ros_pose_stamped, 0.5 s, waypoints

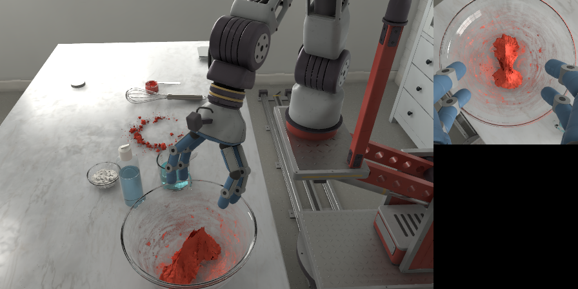R 626 484 185, 26 36 -89, 81 -58 0, 89, tips 18 -53 147, 18 53 147, -18 52 147, -18 -53 146. Base. Camera 622 968 645, -3 -79 -61, -100 4 0
pose: {position: {x: 0.6261, y: 0.4839, z: 0.1849}, orientation: {x: -0.864, y: -0.446, z: -0.206, w: 0.105}}
gripper: {position: 0.0893}
thumb: {thumb_x: 0.0183, thumb_y: -0.0526, thumb_z: 0.1466}
index: {index_x: 0.0184, index_y: 0.0526, index_z: 0.1467}
middle: {middle_x: -0.0184, middle_y: 0.0523, middle_z: 0.1468}
ring: {ring_x: -0.0184, ring_y: -0.0528, ring_z: 0.1465}
base: {forward: 0.0000, left: 0.0000, turn_left: 0.000}

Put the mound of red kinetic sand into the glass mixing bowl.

pose: {position: {x: 0.6162, y: 0.4696, z: 0.2207}, orientation: {x: -0.865, y: -0.446, z: -0.205, w: 0.104}}
gripper: {position: 0.0898}
thumb: {thumb_x: 0.0183, thumb_y: -0.0523, thumb_z: 0.1465}
index: {index_x: 0.0184, index_y: 0.0530, index_z: 0.1467}
middle: {middle_x: -0.0184, middle_y: 0.0525, middle_z: 0.1469}
ring: {ring_x: -0.0184, ring_y: -0.0522, ring_z: 0.1464}
base: {forward: 0.0000, left: -0.0002, turn_left: 0.000}
